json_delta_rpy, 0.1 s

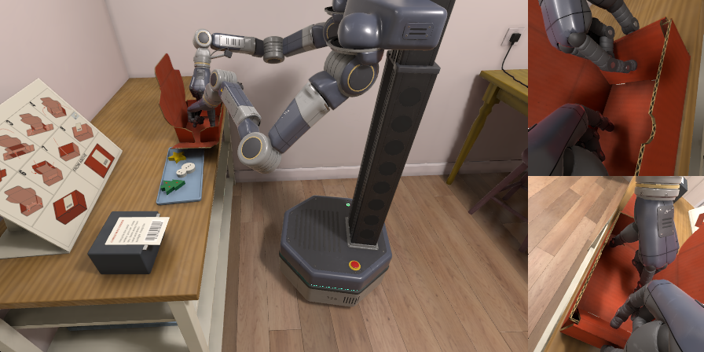R 571 -107 810, 1 -14 -99, -4 99 -14, 9, tips 15 32 124, 16 67 125, 6 45 63, -10 43 56, -22 42 51. L 552 29 774, 11 14 -98, -84 54 -2, 70, tips 15 12 123, 16 -102 125, 7 -44 74, -10 -40 66, -21 -39 59. Base. Camera 177 931 1310, 13 -77 -63, -99 -15 -2

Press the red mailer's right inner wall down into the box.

{"right": {"position": {"x": -0.2, "y": 0.2, "z": -3.4}, "rotation": {"roll": -2.1, "pitch": 0.1, "yaw": 0.0}, "grip": 0.00}, "left": {"grip": 0.57}}
